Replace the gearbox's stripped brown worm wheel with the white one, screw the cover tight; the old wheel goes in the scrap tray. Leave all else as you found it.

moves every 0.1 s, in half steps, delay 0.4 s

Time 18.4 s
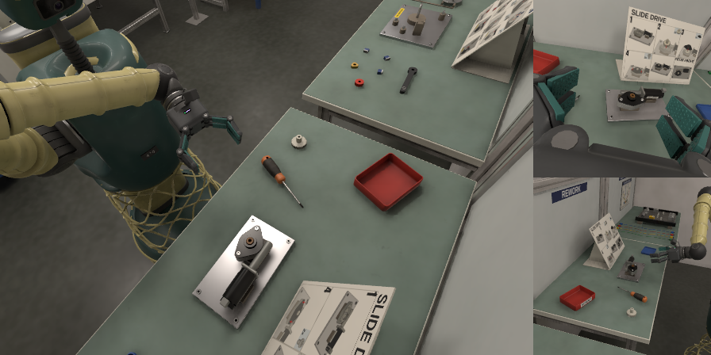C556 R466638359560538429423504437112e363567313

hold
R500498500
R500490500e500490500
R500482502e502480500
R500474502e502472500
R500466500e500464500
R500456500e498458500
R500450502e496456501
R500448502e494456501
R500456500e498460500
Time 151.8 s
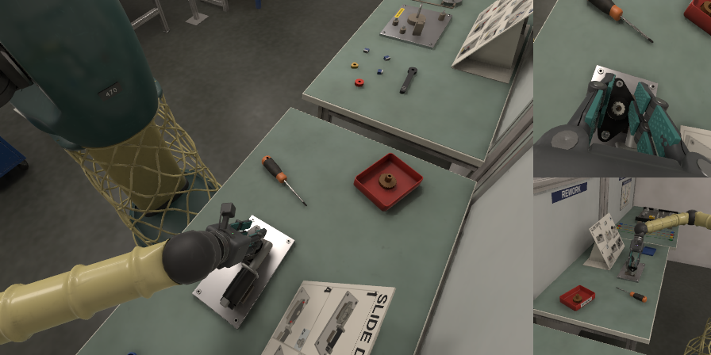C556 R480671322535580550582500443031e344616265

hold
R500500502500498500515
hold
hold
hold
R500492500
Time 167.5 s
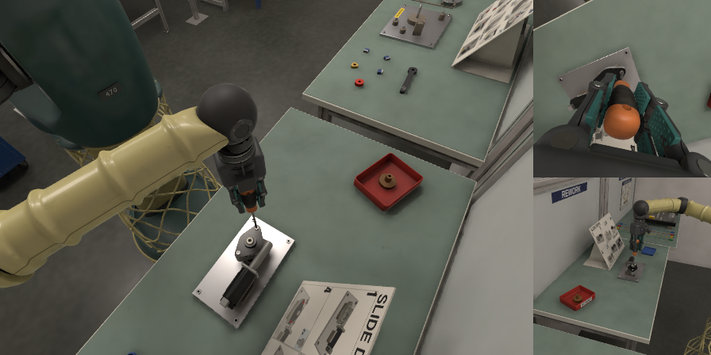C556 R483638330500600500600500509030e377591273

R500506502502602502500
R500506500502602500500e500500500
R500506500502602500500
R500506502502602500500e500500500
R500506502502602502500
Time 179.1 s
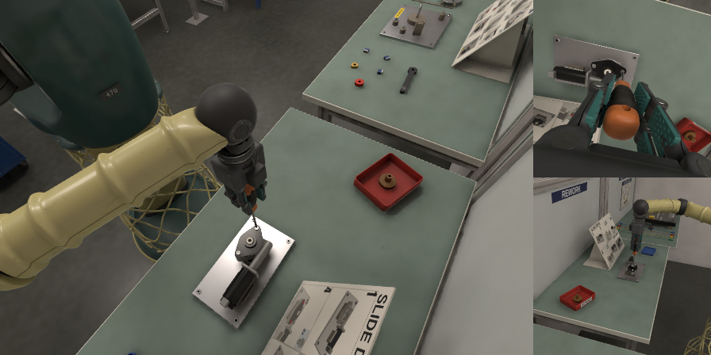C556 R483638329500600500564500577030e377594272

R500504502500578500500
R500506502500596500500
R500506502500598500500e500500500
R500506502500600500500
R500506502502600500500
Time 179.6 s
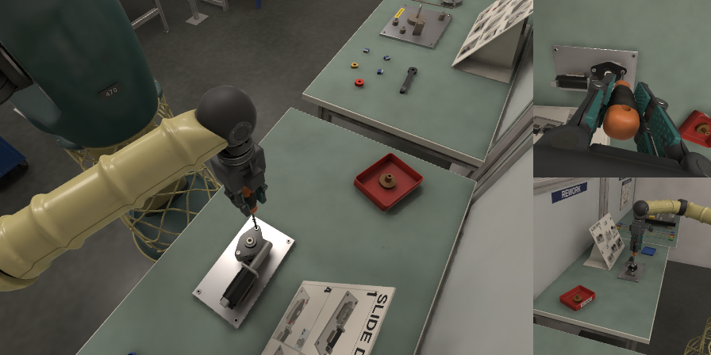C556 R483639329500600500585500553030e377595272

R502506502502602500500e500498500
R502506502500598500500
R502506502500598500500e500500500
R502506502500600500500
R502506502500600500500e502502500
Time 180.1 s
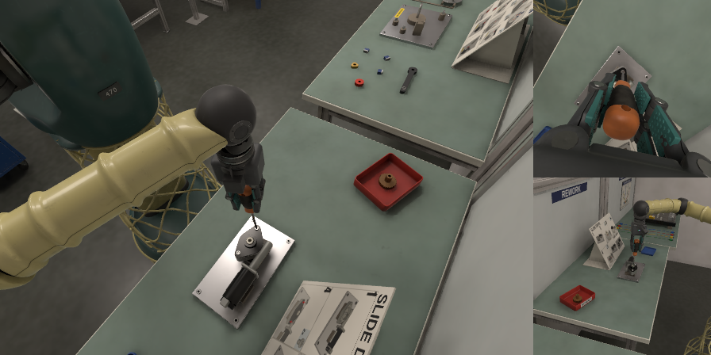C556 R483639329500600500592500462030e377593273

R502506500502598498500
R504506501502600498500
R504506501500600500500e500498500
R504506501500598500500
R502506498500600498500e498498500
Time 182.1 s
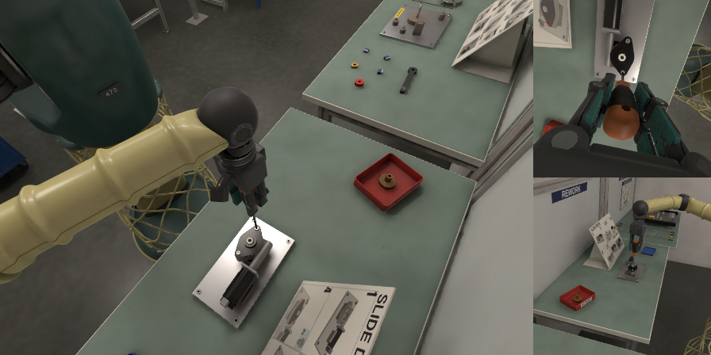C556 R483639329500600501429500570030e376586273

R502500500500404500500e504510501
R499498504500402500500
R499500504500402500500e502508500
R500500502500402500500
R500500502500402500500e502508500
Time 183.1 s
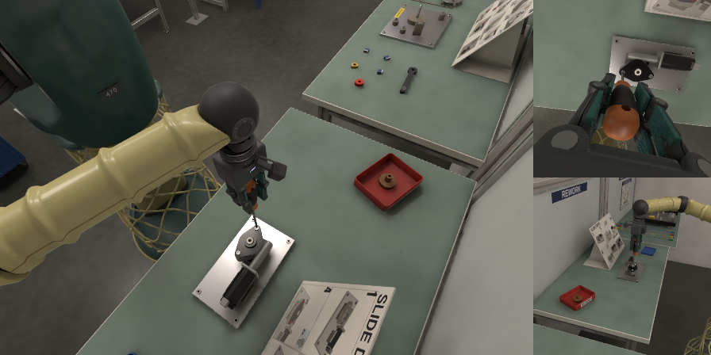C556 R483638330500600500445500416030e378589273

R500500502500402500500e502508500
R500498500500402500500
R498500498500402500500e500506500
R498500500500402500500
R498498500500404500500e502512500
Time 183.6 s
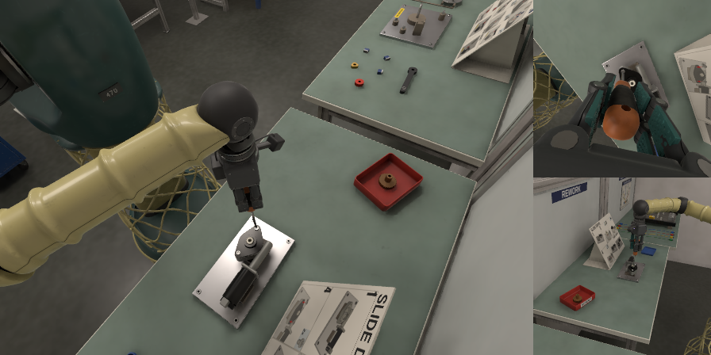C556 R483638330500600500536500407030e378592273

R500498500500402502500
R500500500500402502500
R500500498500402500500e500508500
R500498498500402500500
R500500498500402500500
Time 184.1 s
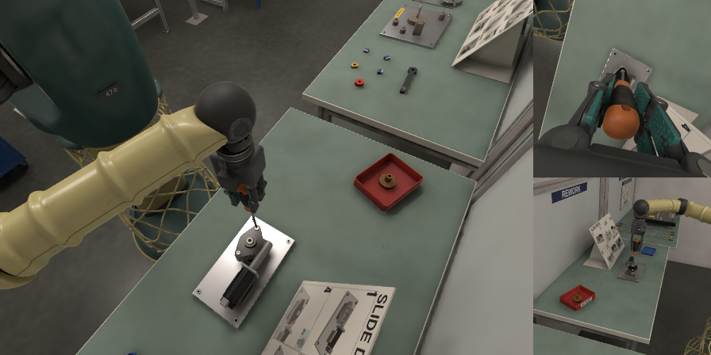C556 R483638330500600500597500475030e378594273

R500498500500402500500e500502500
R500500500500420500500
R500500500498460500500
hold
hold
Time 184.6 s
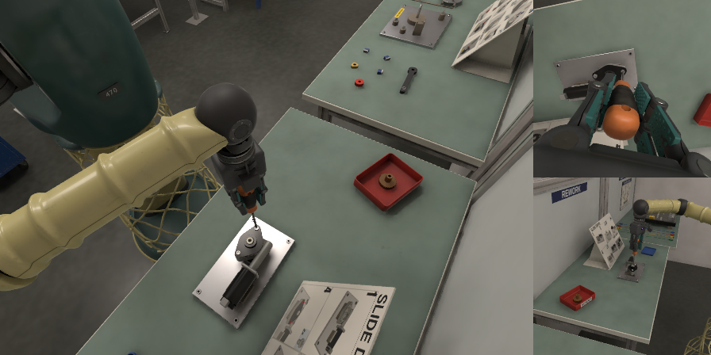C556 R483638329500600500577500564030e377595272

R499500504
R499504504
R500510502
R500512498502506500500
R500508500502542500500e500508500
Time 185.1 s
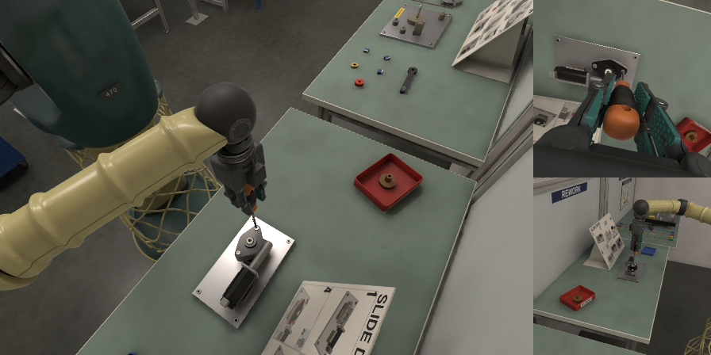C556 R483638329500600499565500576030e377594272

R499506504500580500500e502510500
R499506504500594500500
R500506502502598500500
R500506502502600500500e500500500
R500506502502598500500
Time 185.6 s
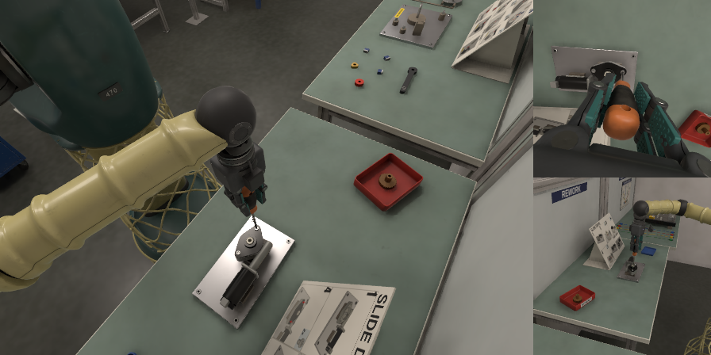C556 R482639329501600499585500552030e377596272

R500506502502598500500e506500503
R504506503502602502500
R504506503502600502500e508498503
R502506502502600500500
R499506506500600498500e500500500
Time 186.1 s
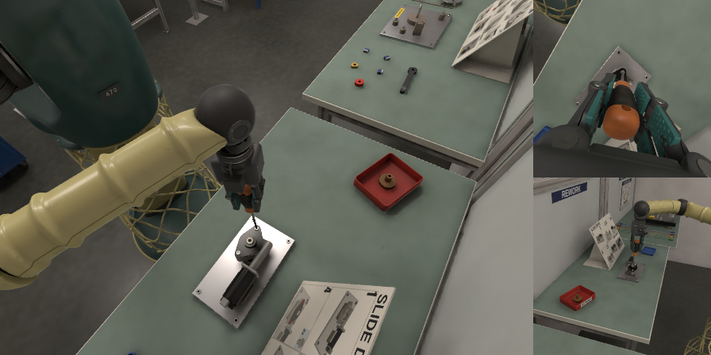C556 R482639330501600499592499462030e377594272

R502506502502598500500
R504506503502598500500e502502500
R504506503502598500500
R502506500502600498500
R502506500502600498500e494504497
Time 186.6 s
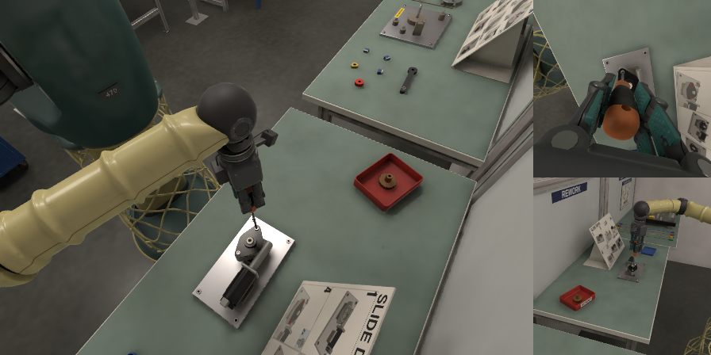C556 R483639330500600499522499402030e378593273

R502506500502600498500
R500506500502600498500
R500506498502600498500e498502500
R500506498502600498500
R502506498502600500500e500500500
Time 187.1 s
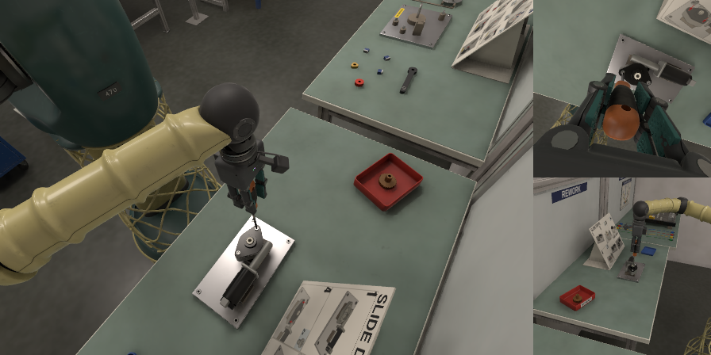C556 R484639330500600499434499425030e379591273

R502506498502598500500
R500506500500600500500e498494500
R498506500500602498500
R496506499500598498500e498500500
R498506498502564500500
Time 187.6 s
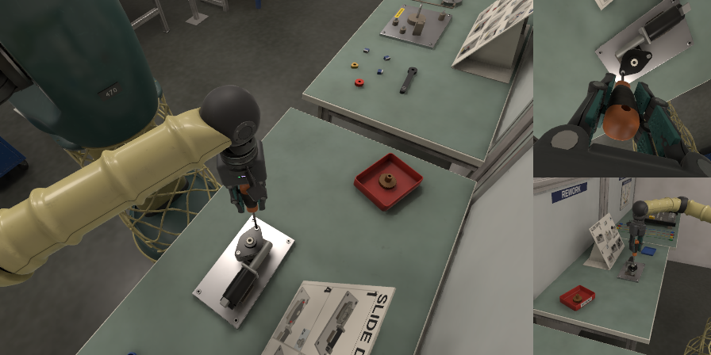C556 R484639329500600500400500510030e378590273

R502506498502526502500
hold
hold
R500498500
R500490502500492500500
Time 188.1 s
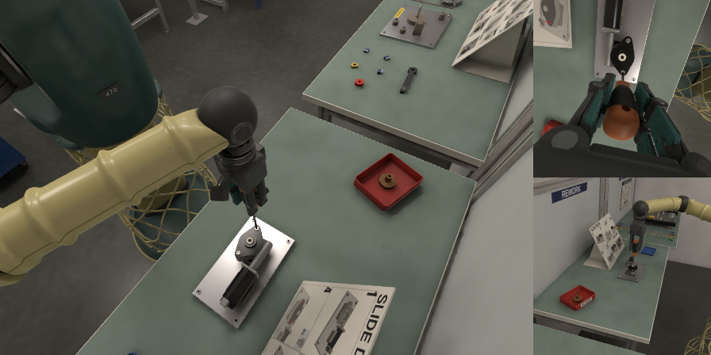C556 R483639329500600500429500570030e377589273

R500488502500458500500
R500494502500422500500e502506500
R500498502500404500500
R502500500500400500500e504512501
R502500502500400500500
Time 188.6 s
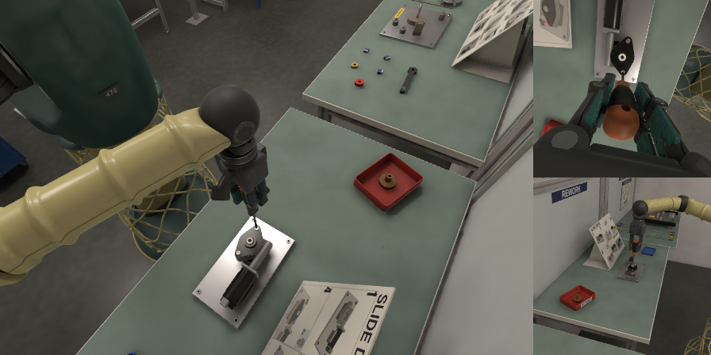C556 R484638329500600500420500559030e377588273

R501500504500398500500
R502498502500398500500e502506500
R500500502500398500500
R500500502500422500500e502510500
R500498502500464500500
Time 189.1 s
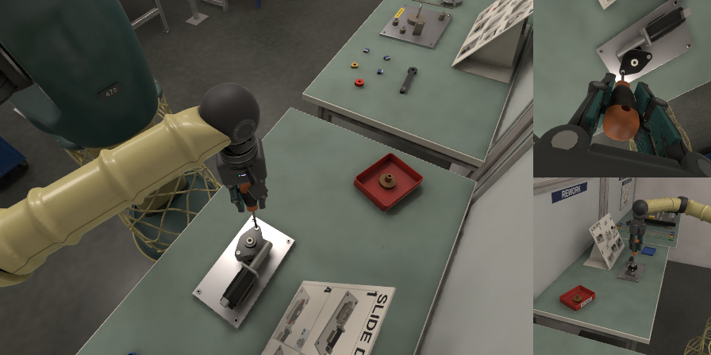C556 R484638330500600500405500468030e378590273

hold
hold
R500500500
hold
R498502498
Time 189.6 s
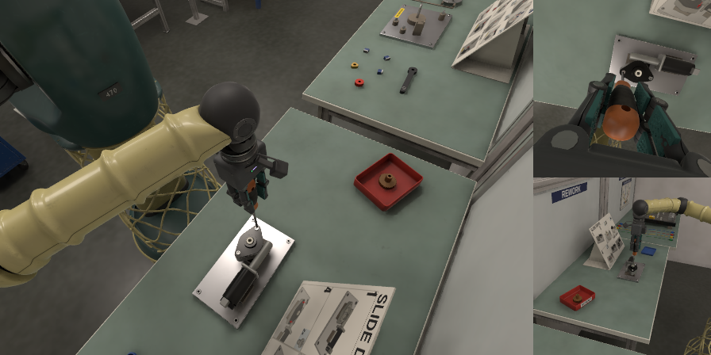C556 R484638330500600500436500423030e378592273

R496506497
R498512500
R500510502500522500500
R500506502498562500500
R500506498500590500500e500502500
R502506498500598500500
R505506497500600502500
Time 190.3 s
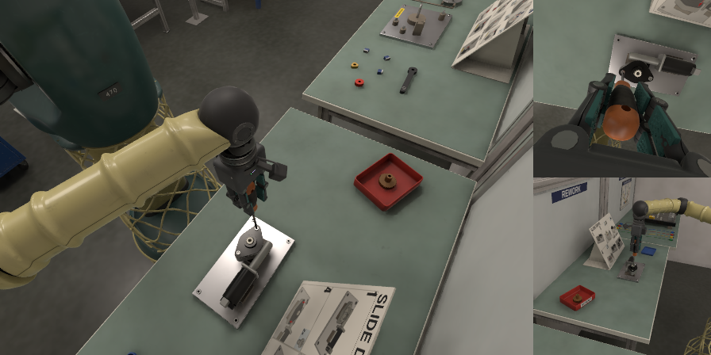C556 R483639329500600501431500428030e378592273

R503506496500602502500e500498500
R500506500498594500500
R500506500498570500500
R500500498502472500500e500502500
hold
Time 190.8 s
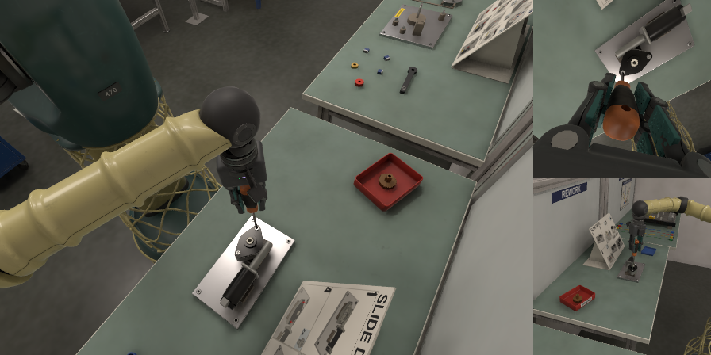C556 R484639329500600501400499509030e378591273

hold
hold
hold
R500496502500502500500
R500492500
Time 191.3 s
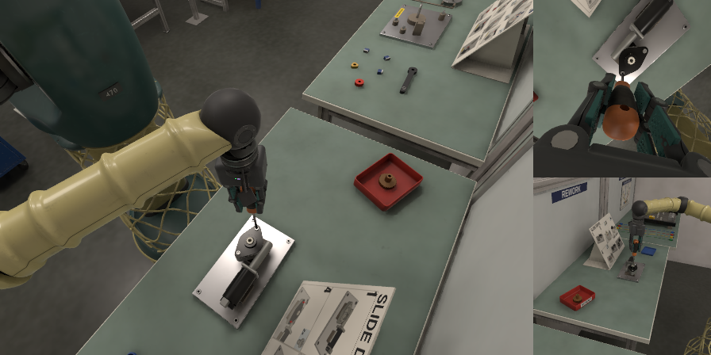C556 R484639329500600501401499513030e377590273

R498484500500492500500
R498478498500476500500
R497478495500444500500e498496500
R495480493500416500500e498502500
R493484491500404500500e492504497
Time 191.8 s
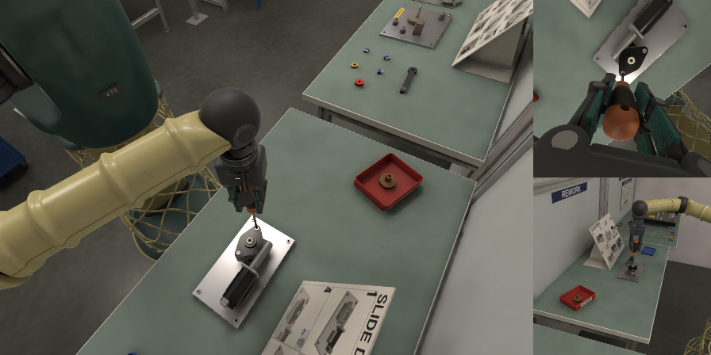C556 R483638328500600501401500511030e377590273

R492490488500404500500e492504497
R492494488500404500500e487508494
R490498486500404500500e485512493
R489500484500404500500e483510493
R488500486500404500500e487504496
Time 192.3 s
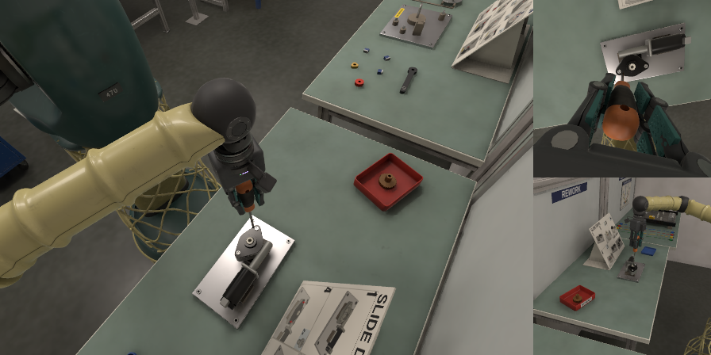C556 R482633326499600501420500440030e376590272

R488498490498402500500e489506496
R488498490498402500500e489506496
R490498486500404500500e487504496
R489500482502404500500e487506496
R489498484500402500500e487506496
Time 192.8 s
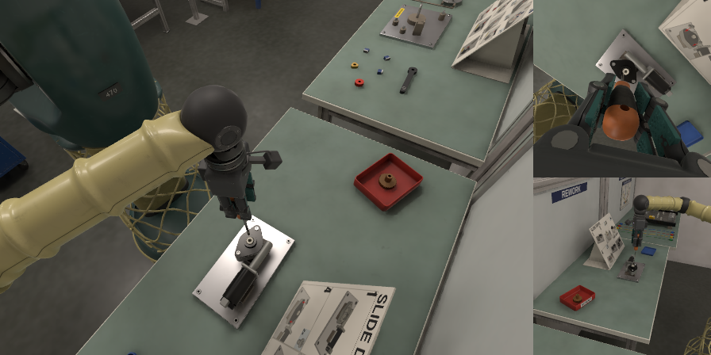C556 R479633322500600500500500400030e372592271

R490498486500404500500e489508496
R490502488500404502500e489508496
R492500486500404502500e489508496
R492502488500404500500
R493502493500402500500
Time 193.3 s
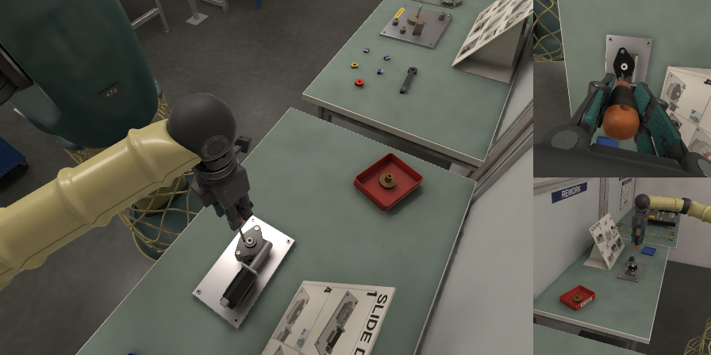C556 R476633318500600500581500441030e368594269

R494504497498402500500e496504499
R496506499498402500500
R496506497500402500500e498510500
R500504498500404502500
R500508498500404502500
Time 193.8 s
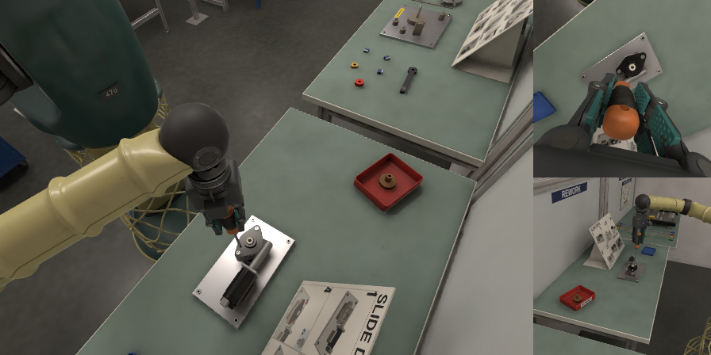C556 R474634315500600500596500530030e365596268

R499508496500402500500e496512497
R497506495500410500500e494516499
R496506497500434500500
R498504500500460500500
R500498500500484500500
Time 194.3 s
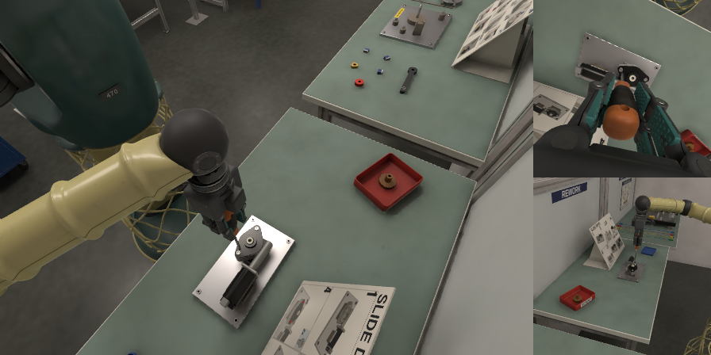C556 R473636314500600500532500595030e364598268

hold
hold
R498500500500506500500
R494502499500510500500
R494502501500512500500
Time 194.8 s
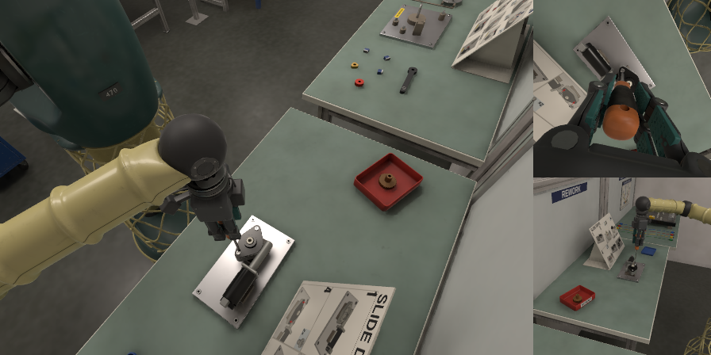C556 R473637314500600500498500600030e363599268

R498502502500514500500
R502506502
R502510500500508500500
R500508500500542500500e498506500
R500504502500582500500e500504500
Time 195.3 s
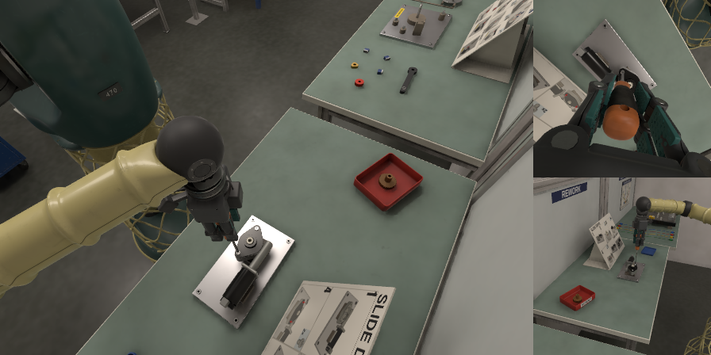C556 R472637313500600500508500600030e362599267

R500504502500598500500
R500504502500600500500e496500497
R500504502500600500500
R495504503500600498500e498502498
R497504504500598498500
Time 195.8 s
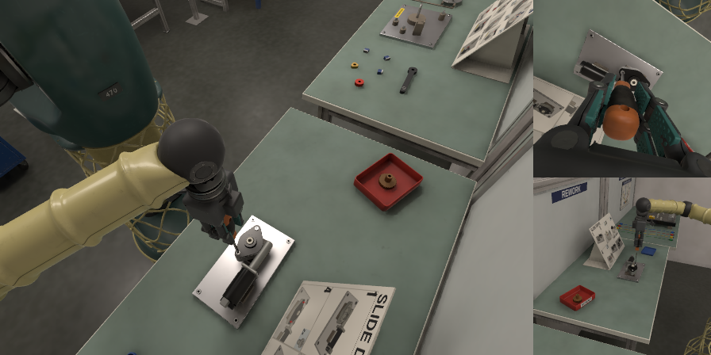C556 R472639314500600500557500582030e362599267

R499504504500598500500e504502501
R504504503502600502500
R502504502502600500500e504502501
R502504500502600500500
R499504504500600498500e500500500
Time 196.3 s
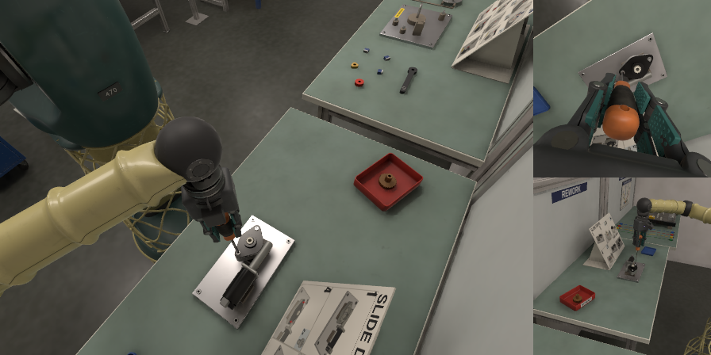C556 R471639314501600499600499501030e362599267

R502504502500600500500
R502504500502600500500e502504500
R502504500502600500500
R502504502500598500500e502500500
R502504502500598500500
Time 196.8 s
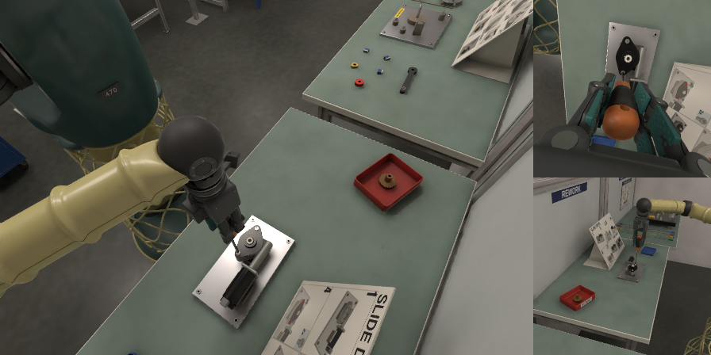C556 R472639315500600499557499418030e363597268

R502504500502600500500e500500500
R500504500502602498500
R500504502500600498500e500504500
R504504503500598500500
R504504499502600500500
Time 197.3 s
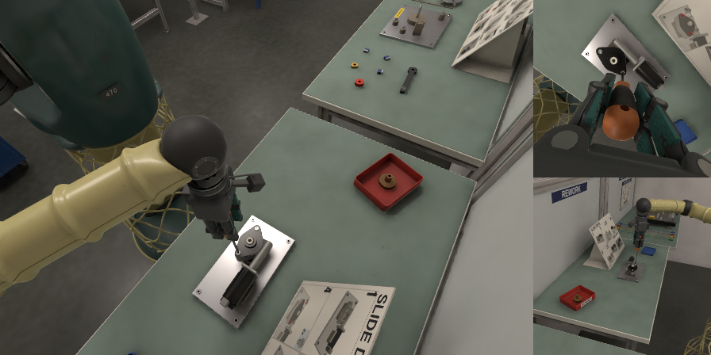C556 R472639314500600499465499406030e363597268

R500504498502600498500e498504500
R500504498500598498500
R500504498500600498500
R498504500500600498500e496500499
R498504500500600498500
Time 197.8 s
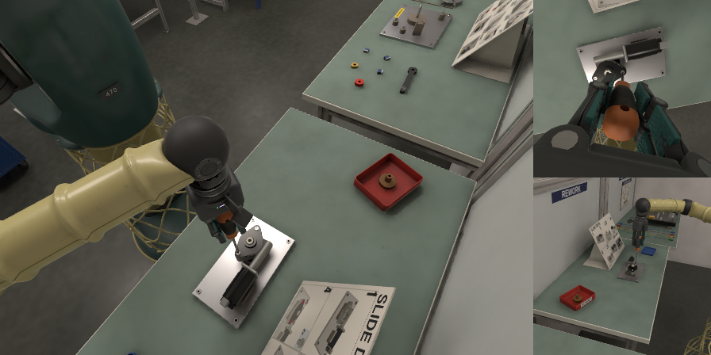C556 R473639314499600499403499475030e363596268

R500504500500600500500e500500500
R501500496502580500500
R500492500500542500500
R500488500500492500500
R499490504498440500500e502502500
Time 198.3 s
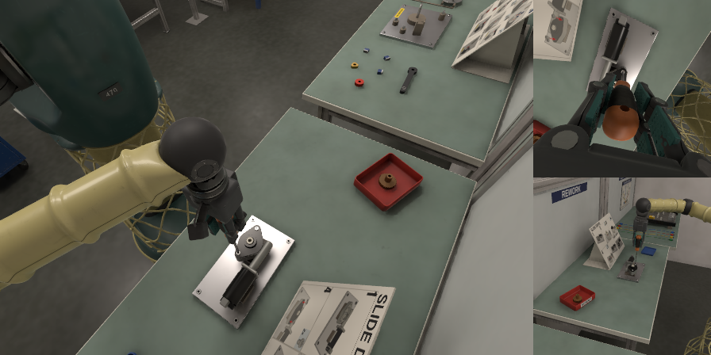C556 R473639314500600499424501565030e362595268

R504496503500410502500e506506501
R504502503500402502500
R500500502500402500500e500504500
R498498502500404500500
R500498502500402500500e502508500
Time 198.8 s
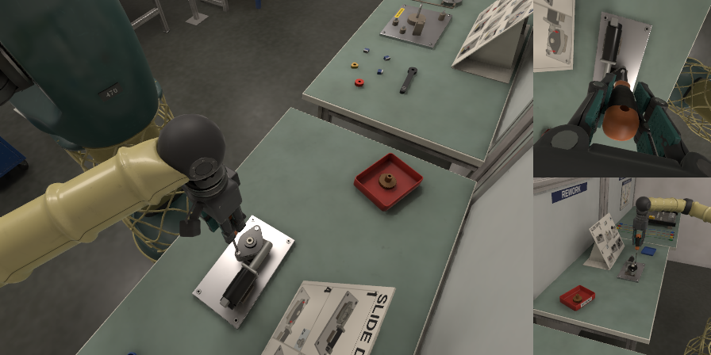C556 R473637314500600500412500547030e363595268

R502498502500404500500
R500500502500402500500e500506500
R497500504500402500500
R496500501500402500500e498504500
R500498502500404502500
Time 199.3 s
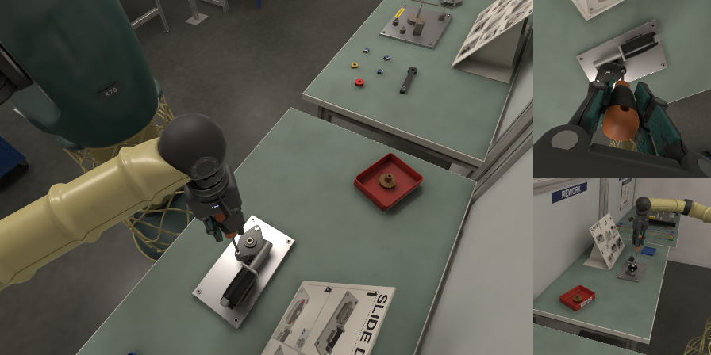C556 R473637314500600500410500456030e363596268

R502500502500402502500e504506501
R498500502500402500500
R496500501500402500500e498506500
R496498499500402500500
R500498500500402502500
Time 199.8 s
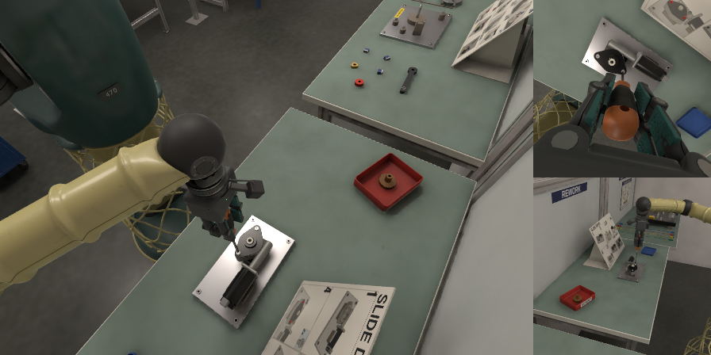C556 R472637315500600500483500401030e363597268

R502498500500402502500e502502500
R498500500500402500500
R498500500500402500500e498508498
R498498498500402500500
R502500500500402502500e500504498
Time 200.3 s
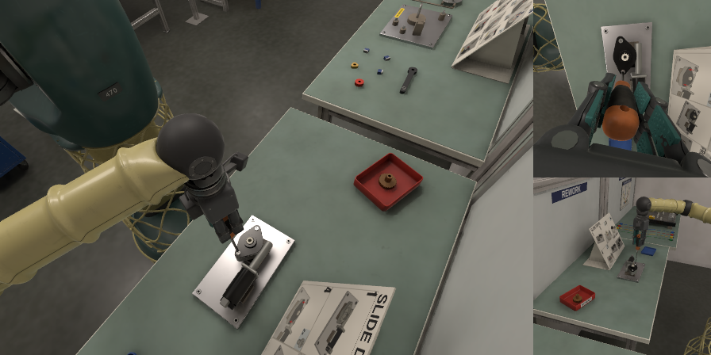C556 R472637314500600500570500429030e363598268

R502498500500402502500
R500498498500402500500e500500500
R500498498500402500500
R500500500500410500500e502504500
R502498500500446500500
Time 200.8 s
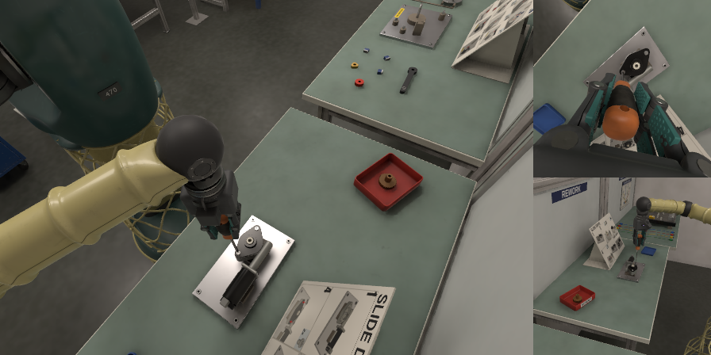C556 R472637314499600500599501515030e363599268

hold
hold
R500500502
hold
hold
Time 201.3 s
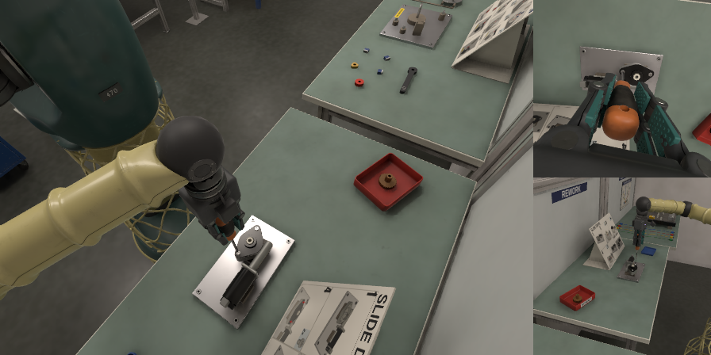C556 R472637313500600500572500569030e363599267

R500504500
R500512500
R500512502500526500500
R500506502500566500500e498506500
R499504504500590500500
R499504504500598500500e500502500
R501504504500600500500
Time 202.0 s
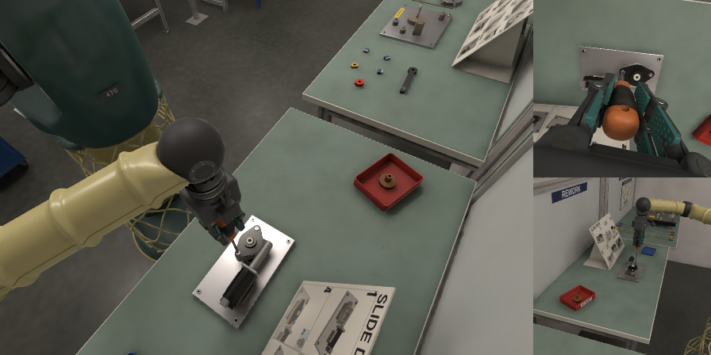C556 R472639313500600500574500567030e362599267

R498504502502598498500e498502500
R500504502502598498500
R502504500502598500500
R502504502502598500500e504504501
R501504504500600500500
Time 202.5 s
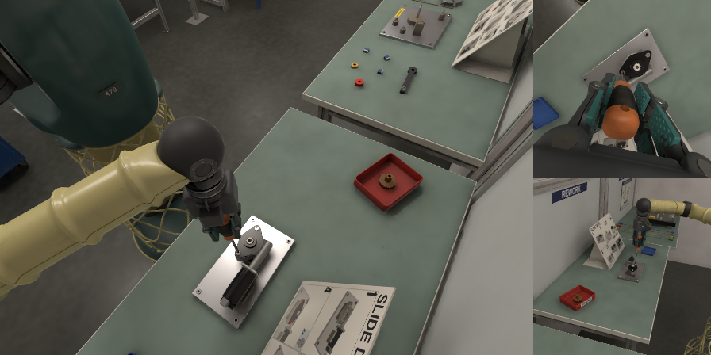C556 R472639314500600499599500487030e362599267

R501504504500600500500
R500504500502600498500e502506500
R500504500502596498500
R504504501502598500500e504504501
R504504501502598500500
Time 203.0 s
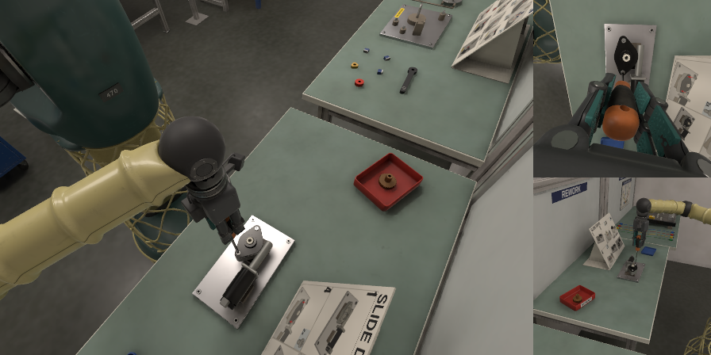C556 R472639315500600499547499412030e363598268

R504504503500596500500e500502498
R500504502500598498500
R502504500500600498500e496506497
R502504498502598498500
R500504498502598498500
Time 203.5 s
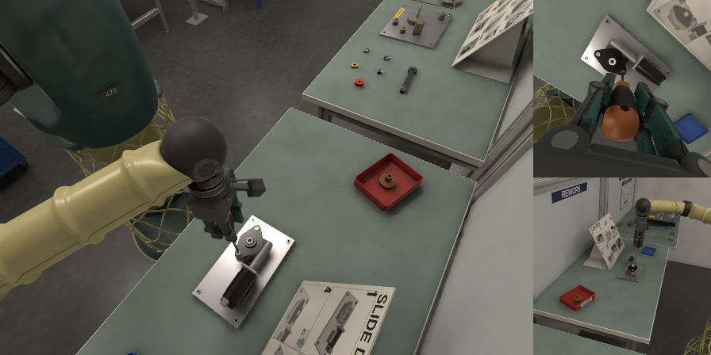C556 R472639314500600499457499410030e363598268

R500504500500598498500e494504497
R500504500500596498500
R500504500500598498500
R501504496502600500500e498500500
R500504498500598500500
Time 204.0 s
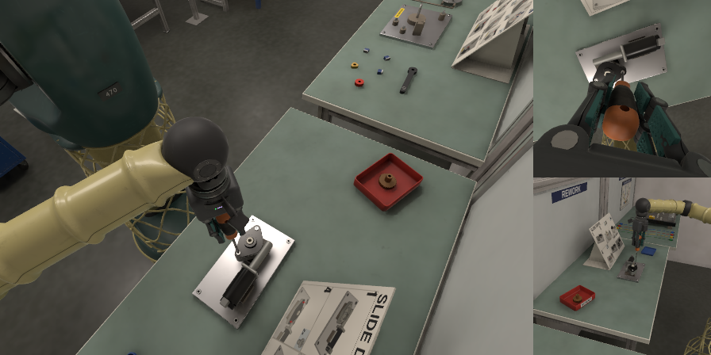C556 R473639314500600500401500483030e363598268

R500502498500582500500e500500500
R500494500500544500500
R500488500500496500500
R500490502500448500500e500498500
R500496502500414500500e500504500
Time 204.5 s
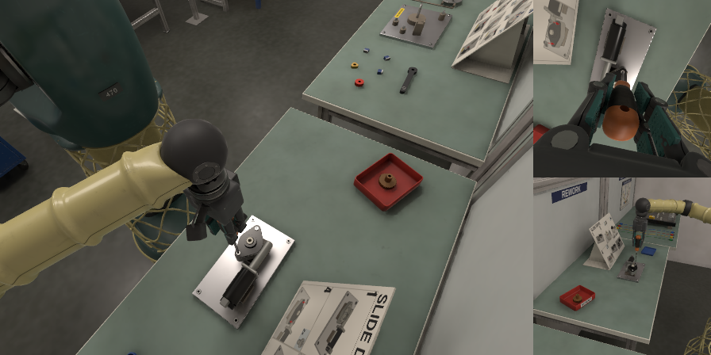C556 R473639314500600500427500568030e363597268

R502500502500402500500
R501500504498402500500e502506500
R499498504498402500500
R502498502500402502500e504506501
R500498502500402502500
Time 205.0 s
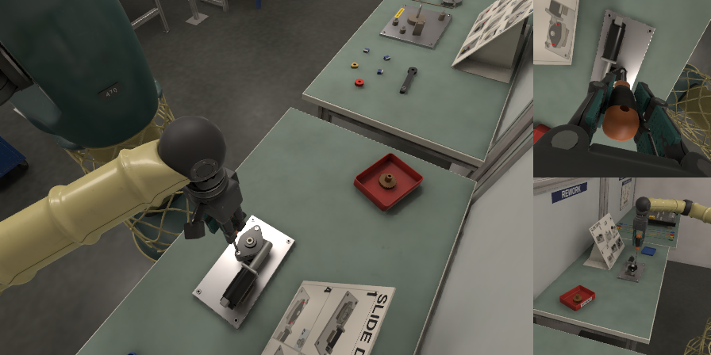C556 R473638314500600500408500539030e363597268

R499502504500402502500
R498500502500402500500e500506500
R498498502500402500500
R498500502500402500500e500506500
R498498502500402500500
